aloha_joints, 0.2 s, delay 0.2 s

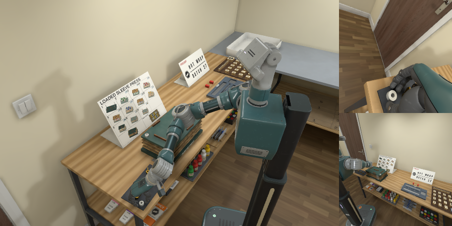R joints 64 -5 -95 81 -150 70 -107, 475 260 19, 0 0 -100, 91 42 0, 27, tips 15 26 124, 24 67 125, 6 68 125, -10 41 66, -21 39 59. Torso joints 709. Base. Camera 176 882 1062, 20 -76 -61, -97 -25 0
[1.117, -0.092, -1.665, 1.415, -2.627, 1.216, -1.872, 0.28, 0.015, 0.026, 0.124, 0.024, 0.067, 0.125, 0.006, 0.068, 0.125, -0.010, 0.041, 0.066, -0.021, 0.039, 0.059, 0.709, 0.000, 0.000, 0.000]

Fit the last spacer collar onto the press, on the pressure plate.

[1.117, -0.092, -1.666, 1.415, -2.626, 1.216, -1.872, 0.19, 0.015, 0.030, 0.124, 0.024, 0.063, 0.125, 0.006, 0.064, 0.125, -0.010, 0.041, 0.065, -0.021, 0.039, 0.059, 0.709, 0.000, 0.000, 0.000]
